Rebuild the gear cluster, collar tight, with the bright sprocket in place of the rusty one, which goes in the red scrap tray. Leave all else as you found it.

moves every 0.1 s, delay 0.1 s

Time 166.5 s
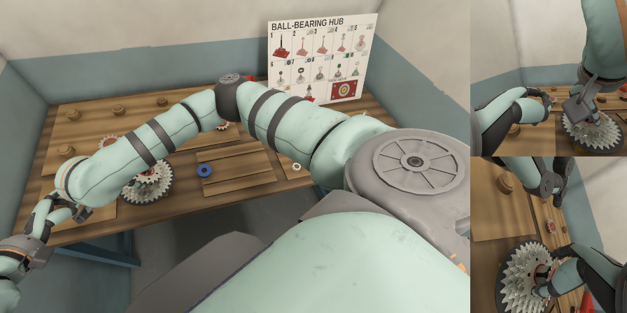C557 R444620310531594510448508585067t513515606i518595602m503595605e503568329 L427609288546571553561518423000t528435580i524408602m504466554e427617182

R498500500500516499500
R499500501500513499500m500498501
R500500500501506500500t500503500
hold
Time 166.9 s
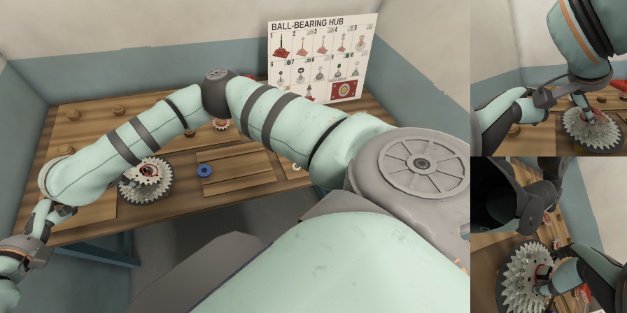C557 R443620310534594504464509593063t513518606i518594602m503594605e499564327 L427609288546571553561518423000t528435580i524408602m504466554e427617182

Rm500499500
R501500499500500500500
hold
hold
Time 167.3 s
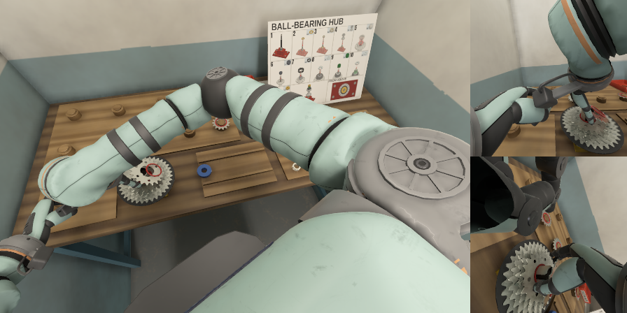C557 R443620310533594504464508593061t513520607i518594602m503593605e499564327 L427609288546571553561518423000t528435580i524408602m504466554e426617182

Rt501499500i501502499m500503499
Rt502499499m500505499 Lt499499499
Ri501502499
Rt501499499i501503498m500505498
Rt500496499i501504498m500505498
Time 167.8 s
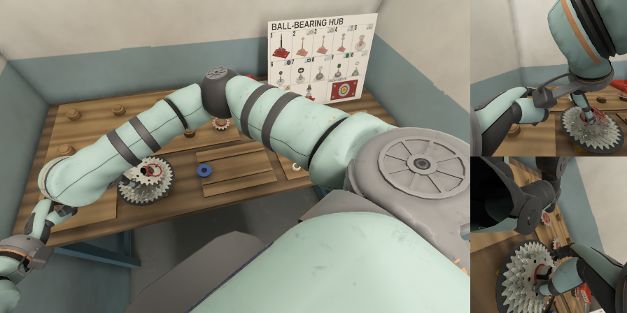C557 R443620310533594504464508593064t515519606i519596601m503597605e499564327 L427609288546571553561518423000t527434579i524408602m504466554e427617182

Rt499495500i500504498
Rt499494500i500504498m500505498
Rt499493500i500503498 Lt501501500
Rt499493500m501503499
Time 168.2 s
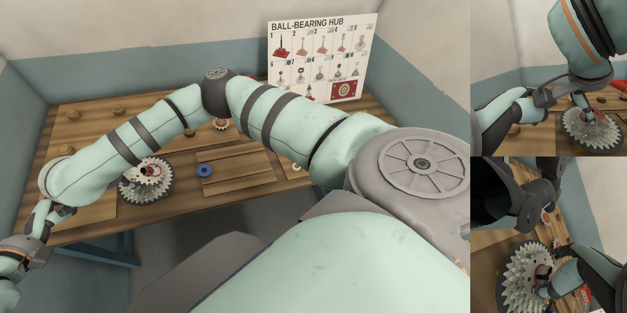C557 R443620310533594504464508593074t514515605i519600599m503602603e499564327 L427609288546571553561518423000t527434579i524408602m504466554e427617182

Rt499493499i500503498m501502499
Rt499493500 Lt500500501
Ri500501500m500502500
Rt500497500m500501500
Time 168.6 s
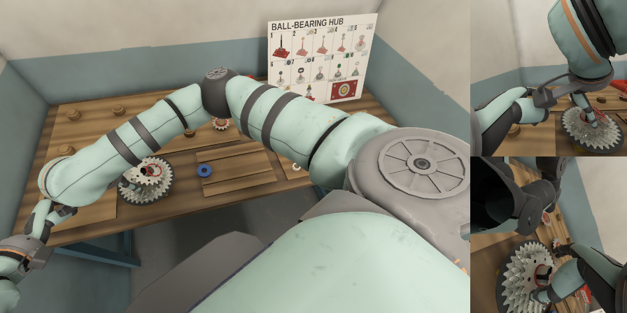C557 R443620310533594504464508593081t513507605i519603597m504605601e499564327 L427609288546571553561518423000t528435579i524408602m504466554e427617182

R501499500t500498500i500501500m500501500
R502491501500500501500t500500499m500502499e500487504
R504484502499499503500t500498499e503478509
R507488502498498509500t500497500i500502499
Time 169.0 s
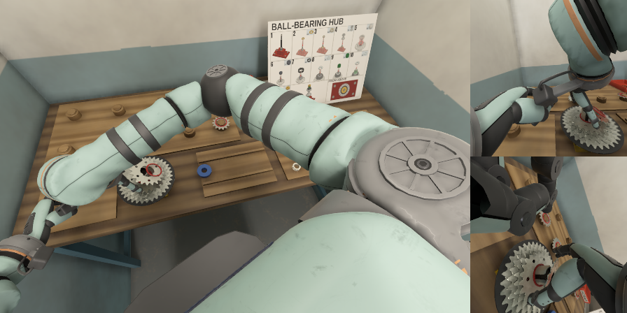C557 R444617310531595504464508593081t513503605i519603597m504607601e499559329 L427609288546571553561518423000t527434580i524408602m504466554e427617182

R511496502496496515500t500497499
R513501503495495517500t500497499e539524518
R514503503495495517500t499497499e543530514 L501500500
R513504503495495517500i500499500
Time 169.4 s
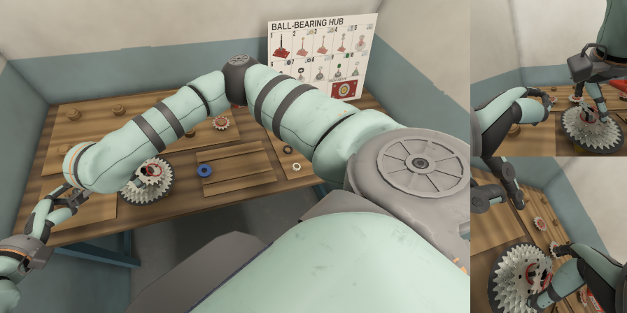C558 R447616311513599500457505590081t513501604i519605596m504608600e510564335 L427609288546571553561518423000t527434580i524408602m504466554e427617182

R513504502495495517500t499497499
R511504501496496514500t500497499
R508503501497498510500t501497499i500498501
R504502501t502497499
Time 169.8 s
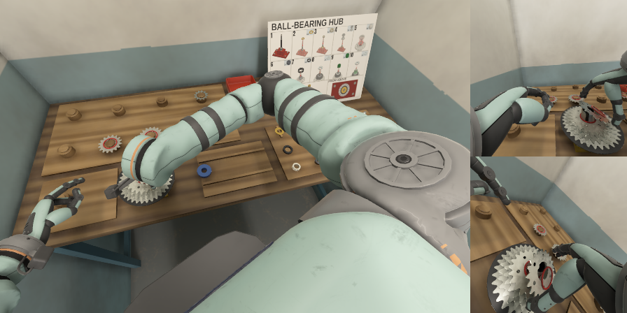C557 R451617312489599493450501587081t512497603i519604596m504608600e528573339 L427609288546571553561518423000t527434580i524408602m504466554e426617182

hold
R500500499500500500500t502498500i500498501
Rt502498500
Ri500498501
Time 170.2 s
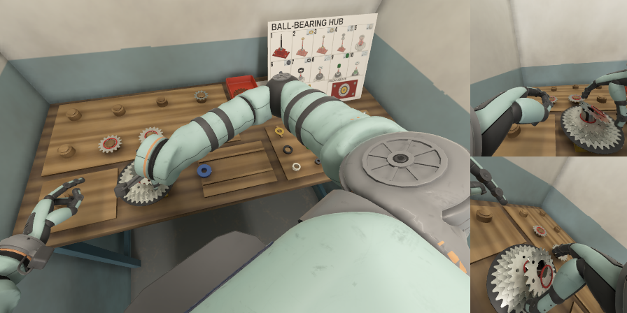C557 R452617312485599492450500586081t514494602i519602597m504608600e531574339 L427609288546571553561518423000t527434580i524408602m504466554e426617182

Rt501498500
Rt501498500i500498501
Ri500499501
R500501500t500498500
R499504499
R498507498t499498500i500501500
R497507498t499498499i500502499
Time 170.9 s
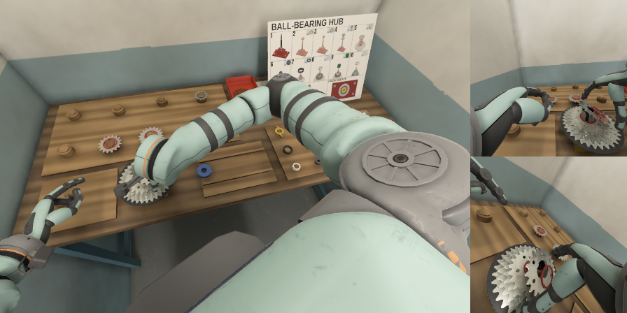C557 R451618312485599492450500586081t516490602i519600599m504608600e531575339 L427609288546571553561518423000t527434580i524408602m504466554e426617182

R497505498t498498500i500502499
R499503498i500503498
hold
Rt498500500
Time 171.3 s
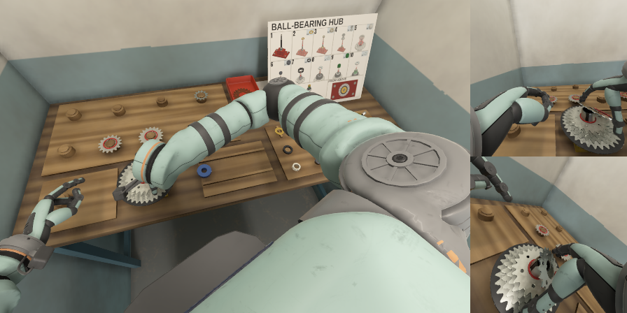C557 R450620312485599492450500586081t514488602i519603597m504608600e530576338 L427609288546571553561518423000t527434580i524408602m504466554e426617182

Rt498500500
hold
hold
hold
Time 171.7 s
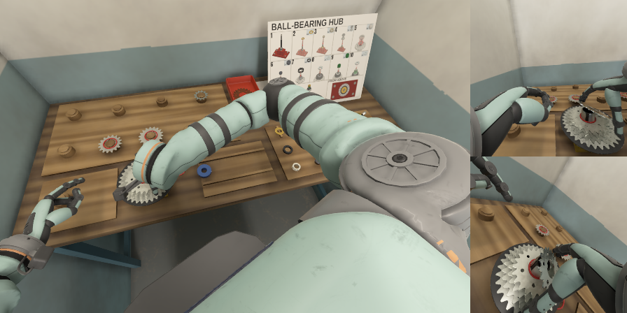C557 R450620312485599492450500586081t512488602i519604596m504608600e530576338 L427609288546571553561518423000t527434580i524408602m504466554e426617182

hold
hold
R503497502500497501500
R505494505500493501500
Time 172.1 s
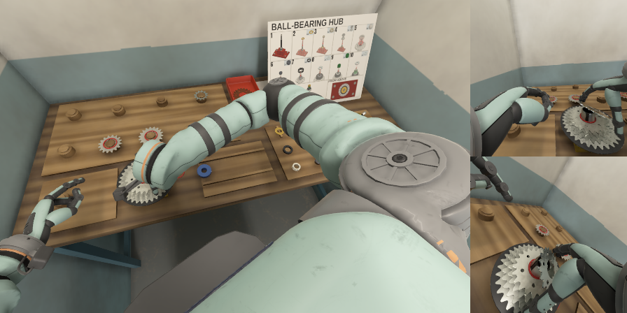C557 R450620312485599492450500586081t512488602i519604596m504608600e530576338 L427609288546571553561518423000t527434580i524408602m504466554e426617182

R505495505500489501500
R504497504500485502500
R503498504499484502500
R503499505499485502500
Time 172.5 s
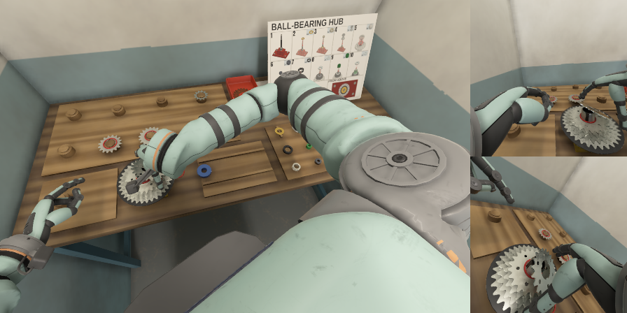C557 R452618314485598489436499577081t512488602i519604596m504608600e537573341 L427609288546571553561518423000t527434580i524408602m504466554e426617182

R503499504499487501500
R502499503499489501500
R501500502500494501500
R501500500
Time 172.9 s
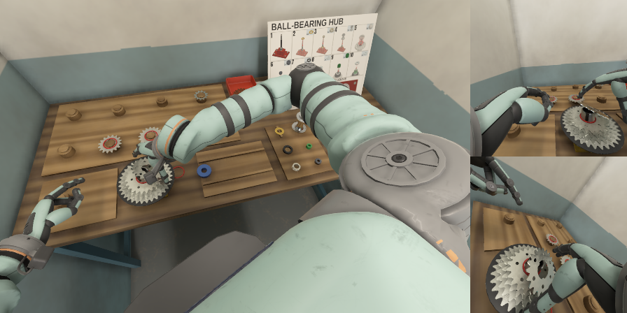C558 R453618316486598485422498562081t512488602i519604596m504608600e543570343 L427609288546571553561518423000t527434580i524408602m504466554e426617182

hold
hold
Ri501503498m500501500
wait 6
Rt500499500
hold
hold
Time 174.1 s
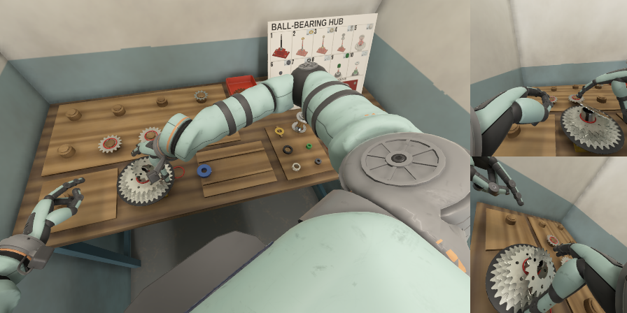C557 R453618316485598485421498561081t511487602i520607595m504609600e544569343 L427609288546571553561518423000t527434580i524408602m504466554e426617182

Rt499501500
hold
hold
hold
Rt501499500
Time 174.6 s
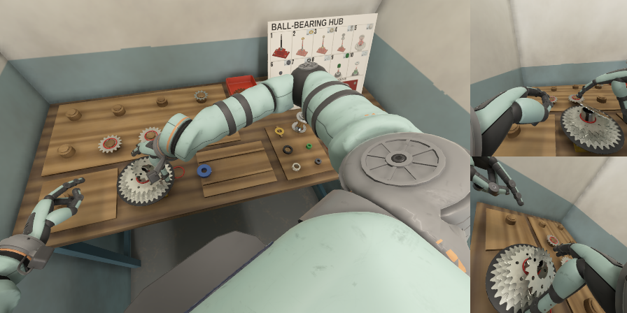C557 R453618316485598485421498561081t511488602i520607595m504609600e544569343 L427609288546571553561518423000t527434580i524408602m504466554e426617182

Rt502499500
Rt501499500
Rt499500500
Rt499501500
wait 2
Rt502502501i498483509m500483505
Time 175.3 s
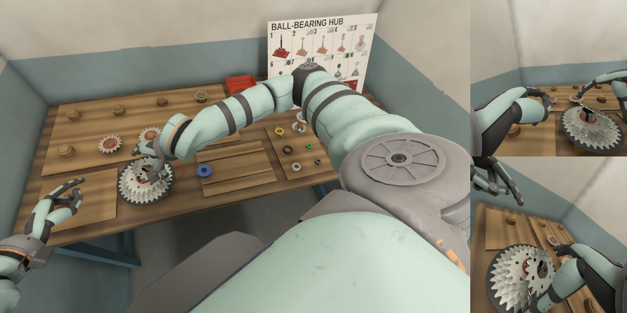C557 R453618316485598485421498561081t511488602i520607595m504609600e544569343 L427609288546571553561518423000t527434580i524408602m504466554e426617182

hold
Ri498485508m500484504
hold
hold
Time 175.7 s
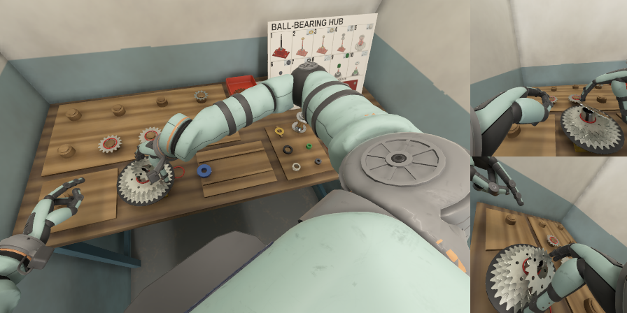C557 R453618316485598485421498561081t513489603i518592603m504593605e544569343 L427609288546571553561518423000t527434580i524408602m504466554e426617182

hold
hold
Rt502509501i501508496m500509498
Rt502511502i501509496m500515496
Rt502511501i501509496m500514496
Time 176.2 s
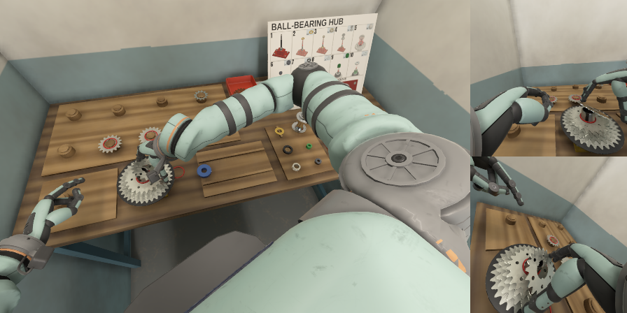C557 R453618316485598485421498561081t514494604i518592603m504594605e544569343 L427609288546571553561518423000t527434580i524408602m504466554e426617182

Ri501508496m500511496
Ri501508495m500506498
Ri501508495
hold
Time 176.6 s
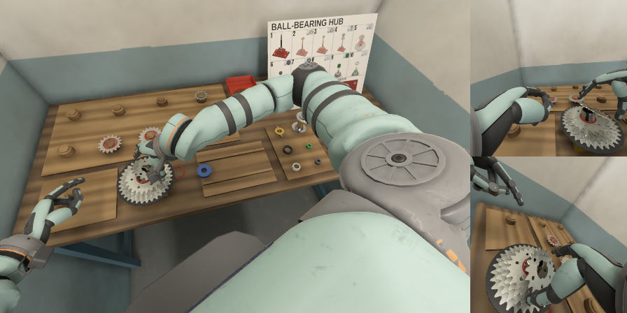C557 R453618316485598485421498561081t515502605i519601598m504608600e544569343 L427609288546571553561518423000t527434580i524408602m504466554e426617182

hold
hold
R500501499498503499500t500499500i500502499
R498502499497506497500t499497500
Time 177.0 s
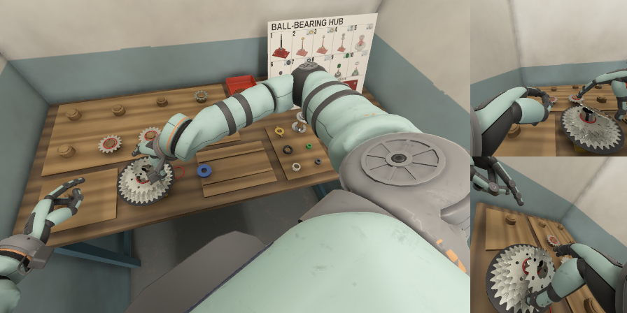C557 R453618316486598484422498562081t515502605i520607595m504609600e544569343 L427609288546571553561518423000t527434580i524408602m504466554e426617182

R498504499
R498505497499502499500t500497500i500502499
R499504497500501500500t501497500
R499504498t501497500
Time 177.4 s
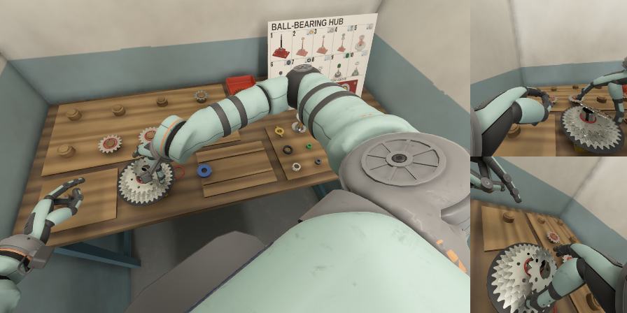C557 R452620315487598482425502566081t514498605i520608594m504609600e541570342 L427609288546571553561518423000t527434580i524408602m504466554e426617182

R499503498t501497500i500499501
R499502498t500497499
hold
Rt500498500
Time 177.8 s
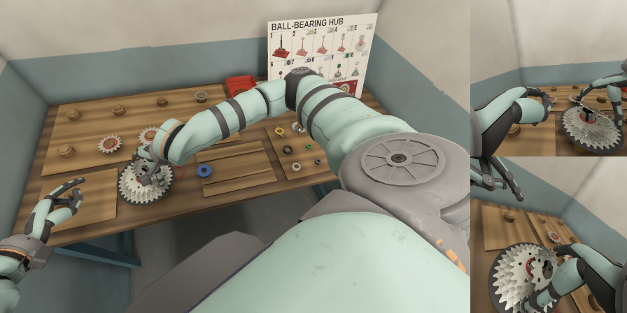C557 R451621315487598483425502566081t515495604i520607594m504609600e540572342 L427609288546571553561518423000t527434580i524408602m504466554e426617182

Rt502497500i500501500
hold
Rt498499500i500501499
Rt497499500
Ri500497502m500495502
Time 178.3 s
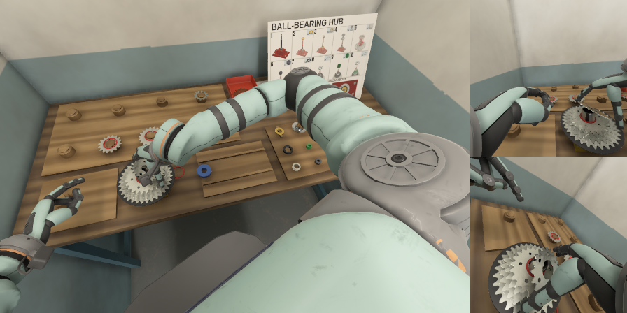C557 R451621315487598483425502566081t516492604i520606595m504609600e540572342 L427609288546571553561518423000t527434580i524408602m504466554e426617182

Ri499496503
Rt500509502m499495502
Rt500509502i499496502m499495502
Rt500509502i499496502m499495502
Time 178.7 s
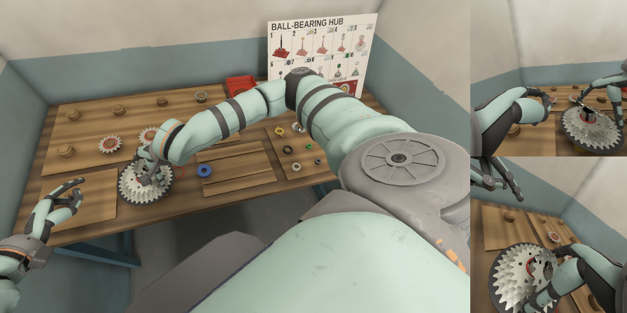C557 R451621315487598483425502566081t514495605i519602598m503604602e540572342 L427609288546571553561518423000t527434580i524408602m504466554e426617182

Rt501508502i500496503m500495502
Rt501507501i500496502m500495501
Rt501508501i500496502m500495501
Rt501509501i500496502m500495501
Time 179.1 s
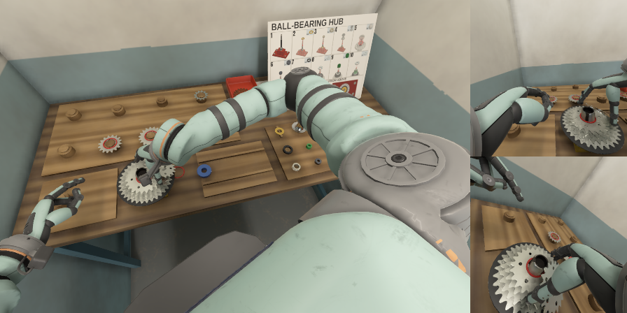C557 R451621315487598483425502566079t515505607i518596601m503598604e540572342 L427609288546571553561518423000t527434580i524408602m504466554e426617182

Rt500508500m500495501
Rt501508500m500495501
Rt501509500i500499500m500495501
Rt501508500m500495501
